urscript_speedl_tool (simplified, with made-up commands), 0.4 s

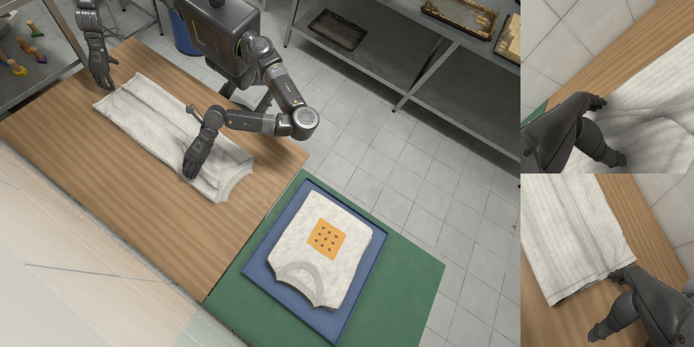R -524 905 840, 3 95 31, -7 31 -95, 96, tips 15 -12 123, 21 106 124, 4 106 125, -13 107 122, -28 105 102. L -145 927 457, -2 100 -2, 58 3 81, 96, tips 16 10 123, 21 -106 124, 4 -106 125, -12 -107 122, -28 -104 102. Base. Camera 945, 10 91 41, 99 -11 0

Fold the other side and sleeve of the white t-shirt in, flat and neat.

right: speedl(in_tool([0.000, 0.000, 0.000, 0.00, 0.00, 0.00]), a=5)
right: rq_move(0)
right: set_thumb([0.000, 0.000, 0.000])
right: set_index([0.000, 0.000, 0.000])
right: set_middle([0.000, 0.000, 0.000])
right: set_ring([0.000, 0.000, 0.000])
right: set_little([0.000, 0.000, 0.000])
left: speedl(in_tool([0.001, 0.000, -0.022, -0.01, 0.00, 0.01]), a=5)
left: rq_move(68)
left: set_thumb([-0.004, -0.031, 0.004])
left: set_index([0.000, 0.042, 0.004])
left: set_middle([0.000, 0.036, 0.000])
left: set_ring([0.000, 0.035, 0.000])
left: set_little([0.001, 0.038, 0.018])
set_base([0.000, 0.000, 0.000])
